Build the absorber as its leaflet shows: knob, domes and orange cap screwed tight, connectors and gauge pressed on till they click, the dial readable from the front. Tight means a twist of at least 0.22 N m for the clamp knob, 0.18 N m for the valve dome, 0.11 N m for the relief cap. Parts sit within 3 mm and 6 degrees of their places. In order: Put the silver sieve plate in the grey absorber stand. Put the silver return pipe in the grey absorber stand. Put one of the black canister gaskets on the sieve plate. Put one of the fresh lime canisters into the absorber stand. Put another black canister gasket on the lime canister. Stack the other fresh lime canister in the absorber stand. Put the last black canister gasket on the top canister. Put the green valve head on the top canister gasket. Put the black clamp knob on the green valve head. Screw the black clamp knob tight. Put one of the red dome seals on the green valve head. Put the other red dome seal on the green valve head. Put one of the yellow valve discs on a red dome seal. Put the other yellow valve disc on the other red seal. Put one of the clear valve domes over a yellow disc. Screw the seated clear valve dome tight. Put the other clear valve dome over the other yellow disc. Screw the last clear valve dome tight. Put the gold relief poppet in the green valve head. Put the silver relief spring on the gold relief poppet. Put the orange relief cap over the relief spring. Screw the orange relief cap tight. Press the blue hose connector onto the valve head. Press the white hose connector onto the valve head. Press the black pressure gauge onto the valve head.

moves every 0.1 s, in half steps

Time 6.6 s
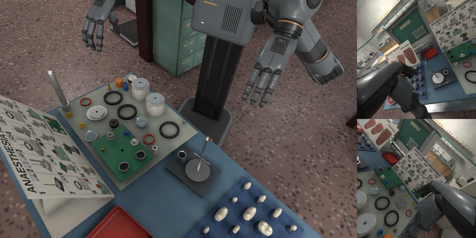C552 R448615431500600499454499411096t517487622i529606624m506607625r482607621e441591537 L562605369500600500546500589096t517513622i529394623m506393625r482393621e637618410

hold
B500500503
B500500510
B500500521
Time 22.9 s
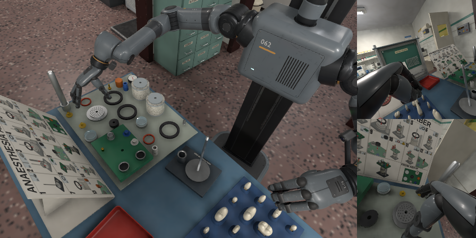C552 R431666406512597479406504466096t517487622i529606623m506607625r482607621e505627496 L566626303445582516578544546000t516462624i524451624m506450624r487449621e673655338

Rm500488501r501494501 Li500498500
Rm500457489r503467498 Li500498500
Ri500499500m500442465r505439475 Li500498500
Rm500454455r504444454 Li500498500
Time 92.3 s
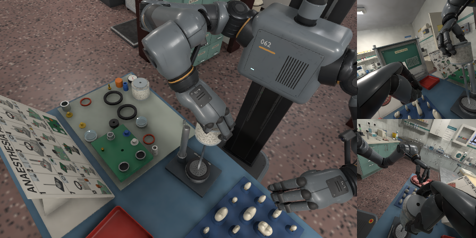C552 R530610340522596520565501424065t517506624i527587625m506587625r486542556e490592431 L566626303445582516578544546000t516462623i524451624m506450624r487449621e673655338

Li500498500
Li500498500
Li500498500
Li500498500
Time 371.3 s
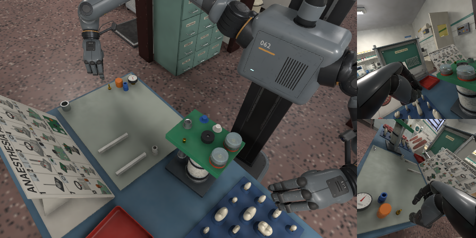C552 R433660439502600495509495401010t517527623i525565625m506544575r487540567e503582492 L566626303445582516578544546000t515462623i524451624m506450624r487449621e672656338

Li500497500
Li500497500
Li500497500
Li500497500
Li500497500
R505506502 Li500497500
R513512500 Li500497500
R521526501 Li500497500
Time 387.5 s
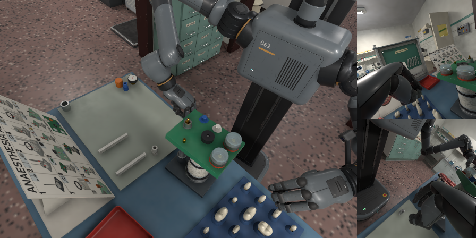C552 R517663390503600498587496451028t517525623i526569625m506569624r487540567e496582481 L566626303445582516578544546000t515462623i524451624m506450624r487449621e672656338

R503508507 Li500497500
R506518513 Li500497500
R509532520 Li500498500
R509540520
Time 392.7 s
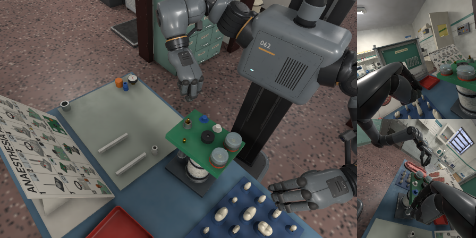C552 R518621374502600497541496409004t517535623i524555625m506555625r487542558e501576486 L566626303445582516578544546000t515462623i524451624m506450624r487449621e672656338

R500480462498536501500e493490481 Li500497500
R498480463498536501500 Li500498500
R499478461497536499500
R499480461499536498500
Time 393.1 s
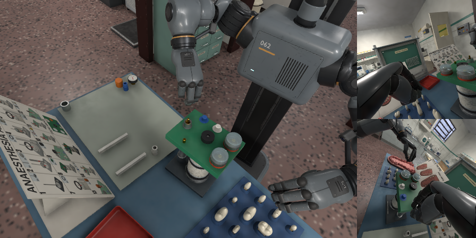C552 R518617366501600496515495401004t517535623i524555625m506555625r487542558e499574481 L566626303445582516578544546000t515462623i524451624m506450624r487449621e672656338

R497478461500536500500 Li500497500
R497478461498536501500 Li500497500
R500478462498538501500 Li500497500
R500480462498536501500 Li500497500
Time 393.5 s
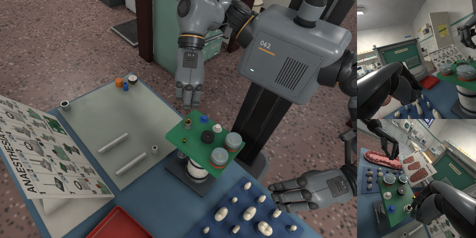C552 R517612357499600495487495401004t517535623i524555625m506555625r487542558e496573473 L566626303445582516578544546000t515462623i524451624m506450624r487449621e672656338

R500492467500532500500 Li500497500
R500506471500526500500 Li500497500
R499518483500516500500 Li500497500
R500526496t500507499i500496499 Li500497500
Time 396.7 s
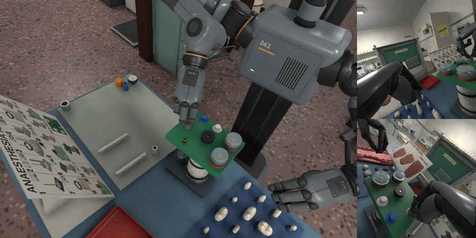C552 R517621352499600495471495404004t517535624i524555625m506556625r487542558e493575465 L566626303445582516578544546000t515462623i524451624m506450624r487449621e672656338

R500500500
Li500497500
Li500497500
Li500497500
Rt501506499 Li500497500
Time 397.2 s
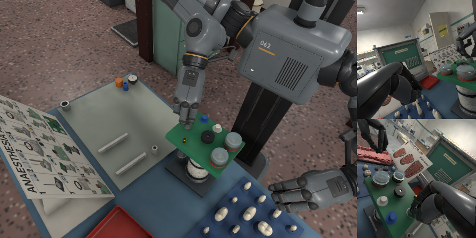C552 R517622352499600495471495404004t517536623i524555625m506556625r487542558e493575465 L566626303445582516578544546000t515462623i524451624m506450624r487449621e672656338

R500502500t500502499i500498499m500499499 Li500497500
R500504500t500499500i500501500m500501500 Li500497500
R500504500 Li500497500
Rt500499500i500502500m500502500 Li500497500
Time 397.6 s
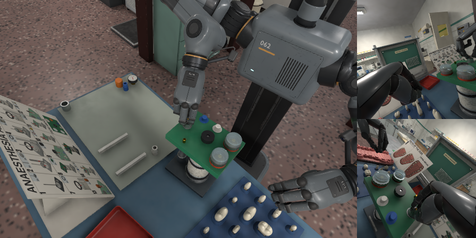C552 R517622352499600495471495404006t516534624i524556625m506557625r487542558e493575464 L566626303445582516578544546000t515462623i524451624m506450624r487449621e672656338

Rt500498500i500503500m500503500 Li500497500
Rt500495500i501506500m500506500 Li500497500
Rt500491500i501511500m500510500r500499504 Li500497500
Rt500494500i501508500m500508500r500499505 Li500497500
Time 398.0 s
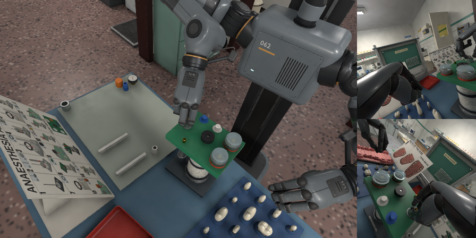C552 R517622352499600495471495404017t516529624i525562625m506563625r487542559e493575464 L566626303445582516578544546000t515462623i524451624m506450624r487449621e672656338

Rr500499506 Li500497500
Rm500501500r500499505 Li500497500
R500490500 Li500497500
R500478500t500499500i500501500m500501500e505486502 Li500497500
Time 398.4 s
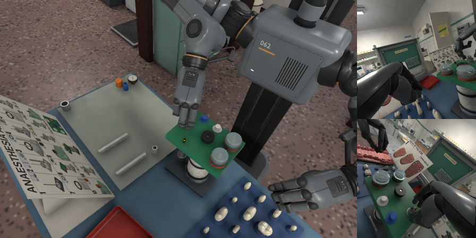C552 R517621352499600495471495404025t516526624i525567625m506567625r487540566e493575464 L566626303445582516578544546000t515462623i524451624m506450624r487449621e672656338

R499464503502496499500t500494500i501507500m500507500r500500501 Li500498500
R496456506503490501500t500488500i501512500m500512500
R491468513503482501500t500488500i501512500m500512500
R486484518504472500500 Li500497500
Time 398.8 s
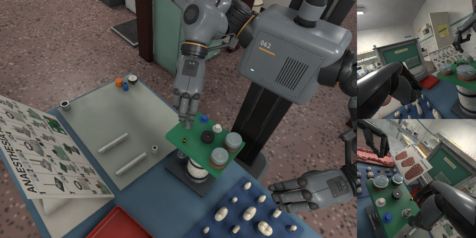C552 R517614353499600496476496403040t516519624i526576625m506576625r487540566e494572467 L566626303445582516577544546000t515462623i524451624m506450624r487449621e672656338

R483496521504468500500 Li500497500
R483500521504468500500 Li500497500
R487500515504474500500 Li500497500
R492500511503482501500 Li500497500
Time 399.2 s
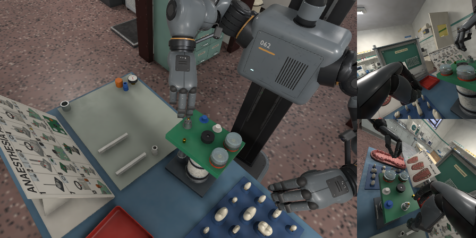C552 R513613358500600499499499400051t516513624i527581625m506581625r487540567e495573471 L566626303445582516578544546000t515462623i524451624m506450624r487449621e672656338

R496500506502490499500 Li500497500
Li500497500
Li500497500
Li500497500
Li500497500
Li500497500
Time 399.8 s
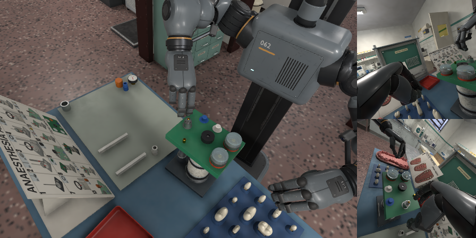C552 R513613359500600500506500400051t516513624i527581625m506581625r487540567e495573472 L566626303445582516578544546000t515462623i524451624m506450624r487449621e672656338

Li500497500
Re496508497 Li500497500
Re491522495 Li500497500
Re487530495 Li500497500
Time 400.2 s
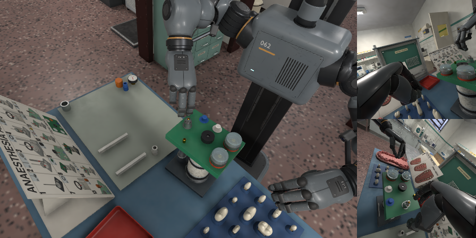C552 R513613359500600500506500400051t516513624i527581625m506581625r487540567e494575471 L566626303445582516578544546000t515462623i524451624m506450624r487449621e672656338

Re487532495 Li500498500
Re487534491
R500500500e486540489 Li500497500
Re486542489 Li500497500
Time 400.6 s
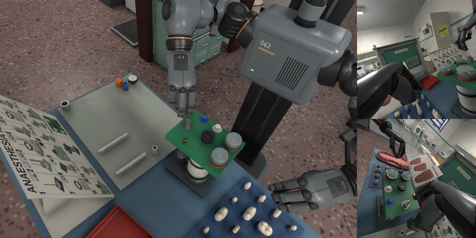C552 R513613359500600500506500400051t516513624i527581625m506581625r487540567e491583470 L566626303445582516578544546000t515462623i524451624m506450624r487449621e672656338

Re486546484 Li500497500
Re486550480 Li500497500
R500500500e485562478 Li500497500
Re487566473 Li500497500
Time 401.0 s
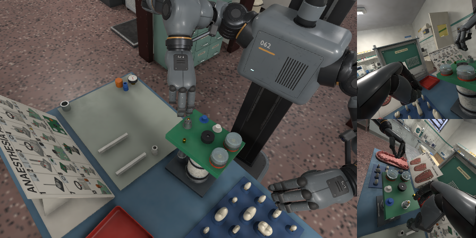C552 R513614359500600500506500400051t516513624i527581625m506581625r487540567e488594466 L566626303445582516578544546000t515462623i524451624m506450624r487449621e672656338

R500500500e489568468 Li500497500
Re494574463 Li500497500
Re498582454 Li500497500
R500498500e504582452 Li500497500
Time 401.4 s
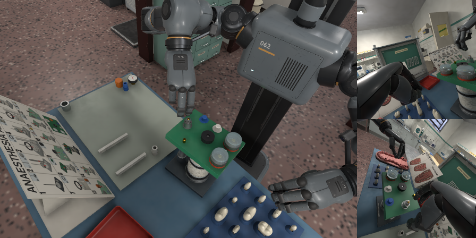C552 R513613359500600500506500400051t516513624i527581625m506581625r487540567e487611458 L566626303445582516578544546000t515462623i524451624m506450624r487449621e672656338

Re511580444 Li500497500
R500500500501502502500e514564449 Li500497500
Re509532472 Li500498500
hold
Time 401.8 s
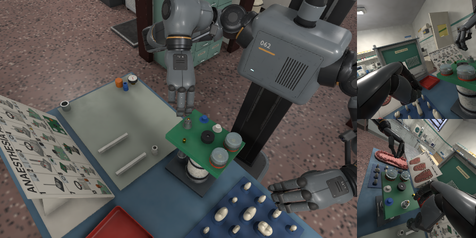C552 R512614359500600500505500400051t516513624i527581625m506581625r487540567e489624449 L566626303445582516578544546000t515462623i524451624m506450624r487449621e672656338

hold
R500486500 Li500497500
R498474501 Li500497500
R492470511 Li500497500
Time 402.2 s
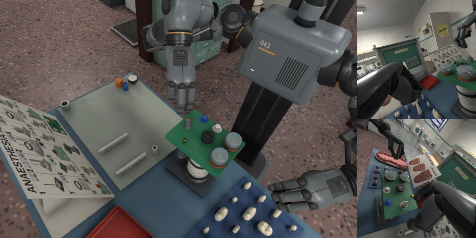C552 R512611359500600500505500400051t516513624i527581625m506581625r487540567e489622447 L566626303445582516578544546000t515462623i524451624m506450624r487449621e672656338

R483474526500504500500 Li500497500
R466502549500508500500 Li500497500
R450534568500510500500 Li500497500
R444548577500512500500 Li500497500
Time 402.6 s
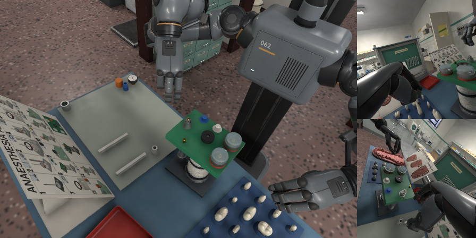C552 R504613371500600500499500400051t516513624i527581625m506581625r487540567e490624457 L566626303445582516578544546000t515462623i524451624m506450624r487449621e672656338

R444550577500512500500 Li500497500
R445548575500512500500 Li500497500
R445550575503512501500e541550569 Li500497500
R445550575503512501500 Li500497500
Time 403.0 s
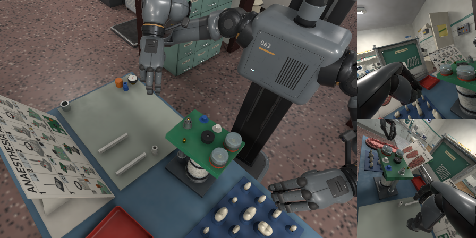C552 R492623387500600499490499401051t516513624i527581625m506581625r487540567e498635476 L566626303445582516578544546000t515462623i524451624m506450624r487449621e672656338

R443550576502512499500 Li500497500
R444550577502512499500 Li500497500
R445550575501512502500 Li500497500
R445550575501512502500 Li500497500
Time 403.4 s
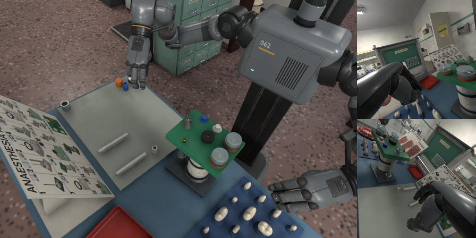C552 R479634404500600499481499402051t516513624i527581625m506581625r487540567e509645488 L566626303445582516578544546000t515462623i524451624m506450624r487449621e672656338

R443548576503512501500 Li500498500
R443550576503512501500
R443550576503512501500
R445550575502512499500 Li500497500
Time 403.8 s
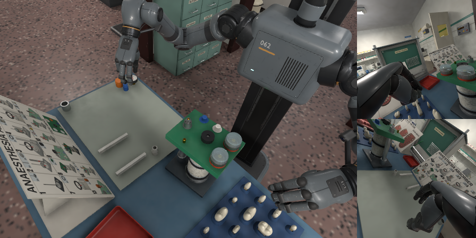C552 R467645420500600500472500404051t516513624i527581625m506581625r487540567e520650495 L566626303445582516578544546000t515462623i524451624m506450624r487449621e672656338

R445550575500512500500 Li500497500
R445550577501512502500 Li500497500
R446548574503512501500 Li500497500
R449544570503512501500 Li500497500
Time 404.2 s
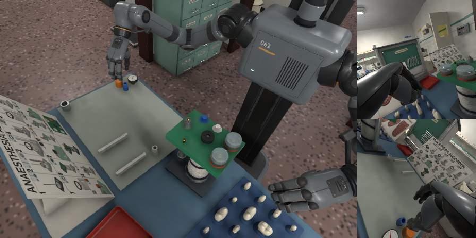C552 R455656437500600500464500407051t516513624i527581625m506581625r487540567e527653499 L566626303445582516578544546000t515462623i524451624m506450624r487449621e672656338

R454540562500510500500 Li500497500
R466530545500508500500 Li500497500
R481518529 Li500497500
R491506513501502502500 Li500497500
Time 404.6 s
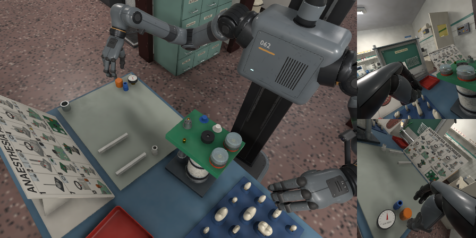C552 R449661445501600500459500409051t516513624i527581625m506581625r487540567e529653500 L566626303445582516578544546000t515462623i524451624m506450624r487449621e672656338

Li500497500
Li500497500
Li500497500
Li500497500
Li500497500
Li500497500
Li500497500
Li500498500
hold
R500502500
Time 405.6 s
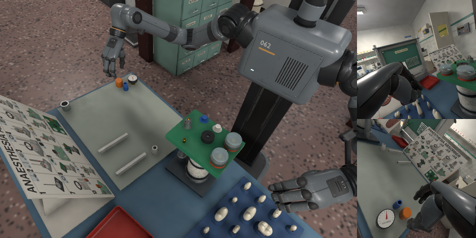C552 R448661446500600500459500409051t516513624i527581625m506581625r487540567e529653500 L566626303445582516578544546000t515462623i524451624m506450624r487449621e672656338

R502508499 Li500497500
R502518499 Li500497500
R502532499 Li500497500
R502544499 Li500497500
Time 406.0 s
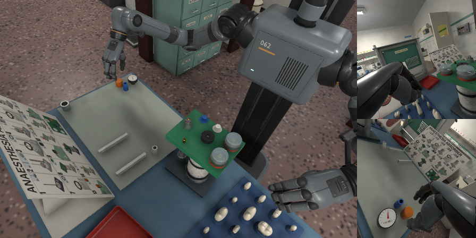C552 R449664445500600500459500409051t516513624i527581625m506581625r487540567e531654500 L566626303445582516578544546000t515462623i524451624m506450624r487449621e672656338

R502544499 Li500497500
R500538500 Li500497500
R500528500 Li500497500
R500518500 Li500497500
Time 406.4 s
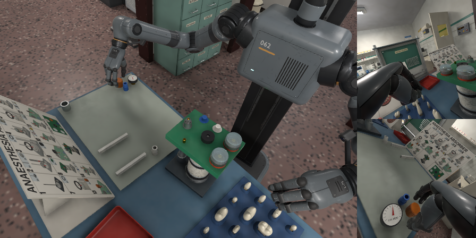C552 R449674445500600500459500409051t516513624i527581625m506581625r487540567e533656500 L566626303445582516578544546000t515462623i524451624m506450624r487449621e672656338

R500510500 Li500497500
Li500497500
Li500497500
Rt501504500i500497500m500497500 Li500497500
Rt501506500i500495500m500495500 Li500497500
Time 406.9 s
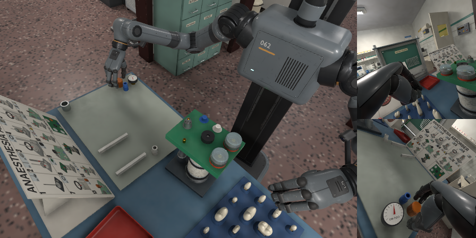C552 R449675445500600500459500409051t516513624i527581625m506581625r487540567e534657499 L566626303445582516578544546000t515462623i524451624m506450624r487449621e672656338

Rm500495500 Li500497500
Rt500504500i499494500m500495500 Li500497500
Rt500504500i499494500m500495500 Li500497500
Ri499494500m500495500 Li500498500
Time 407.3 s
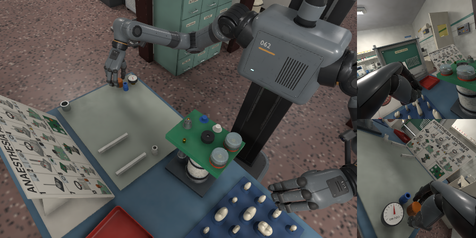C552 R449675445500600500459500409038t517519624i526573625m506574625r487540567e534657499 L566626303445582516578544546000t515462623i524451624m506450624r487449621e672656338

Rt500504500i499493500m500495500
Rt500504500i499493500m500495500
Rt500504500i499493500m500495500 Li500497500
Rt500504500m500495500 Li500497500
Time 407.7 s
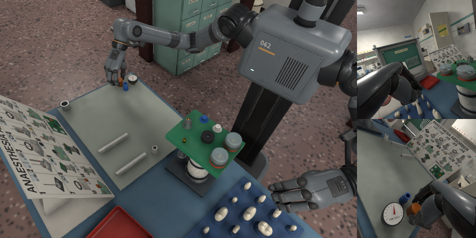C552 R449675445500600500459500409028t517523624i525567625m506569625r487540567e534657499 L566626303445582516578544546000t515462623i524451624m506450624r487449621e672656338

Rt500499500i500498499m500495500 Li500497500
Ri500499499m500495500 Li500497500
Rt500505499i500495499m500499499 Li500497500
Rt501513497i499492498m500498498r500500498 Li500497500
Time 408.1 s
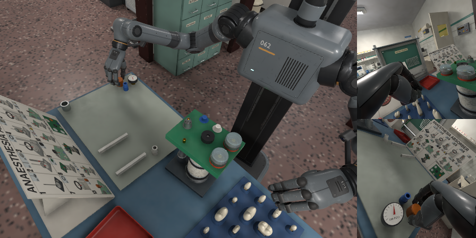C552 R449675445500600500459500409027t517521624i525565625m506564625r487540567e534657499 L566626303445582516578544546000t515462623i524451624m506450624r487449621e672656338

Rt501516497i499492498m500497498r500500497 Li500497500
Li500497500
R500498500i499492498m500495498r500500497 Li500497500
R500490500r500500497 Li500497500
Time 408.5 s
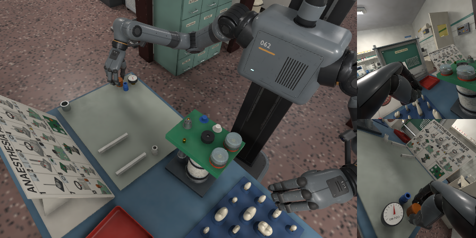C552 R449675445500600500459500409024t516524624i525564625m506565624r487540563e534657499 L566626303445582516578544546000t515462623i524451624m506450624r487449621e672656338

R500482500i499491498 Li500497500
R500468500r500500497 Li500497500
R500458500t502514497 Li500497500
R502462499r500501497 Li500497500
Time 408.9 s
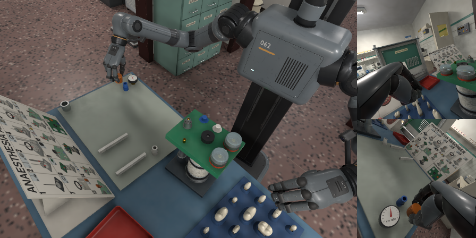C552 R449669445500600500459500409024t516524624i525564625m506564624r487540560e532655500 L566626303445582516578544546000t515462623i524451624m506450624r487449621e672656338

R500474500t502515497 Li500497500
R500486500i499490497m500494498r500501498 Li500498500
Rr500501498
Rt502515496 Li500497500
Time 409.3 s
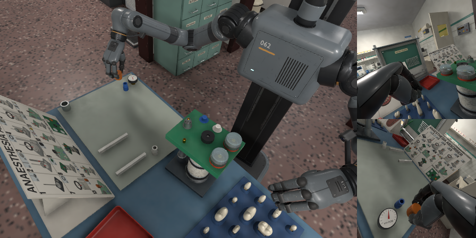C552 R449665445500600500459500409024t517524624i525564625m506564624r487542557e530654500 L566626303445582516578544546000t515462623i524451624m506450624r487449621e672656338

Rt502516496r500501499 Li500497500
Li500497500
Rt502517496r500501500 Li500497500
Li500497500
R506494490i499489497 Li500497500
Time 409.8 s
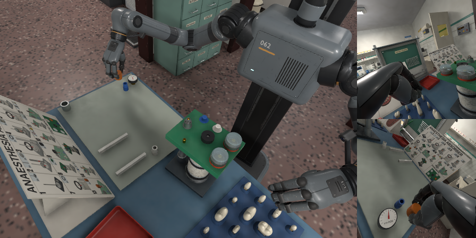C552 R449665445500600500459500409023t517524624i525564625m506564624r486543556e530654500 L566626303445582516578544546000t515462623i524451624m506450624r487449621e672656338

R516486477 Li500497500
R531474459500498500500 Li500497500
R545464441500496500500 Li500497500
R553456429500494500500e484504485 Li500497500
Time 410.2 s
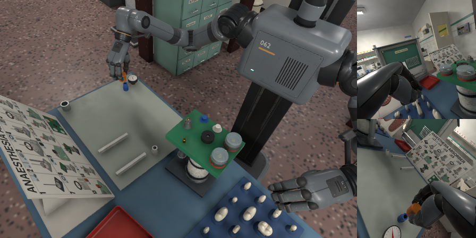C552 R457659435500600500461500408023t517524624i525564625m506564624r486543556e530654499 L566626303445582516578544546000t515462623i524451624m506450624r487449621e672656338

R555452423500494500500 Li500497500
R557452420499494498500 Li500497500
R557452420499494498500 Li500498500
R558452422497494499500
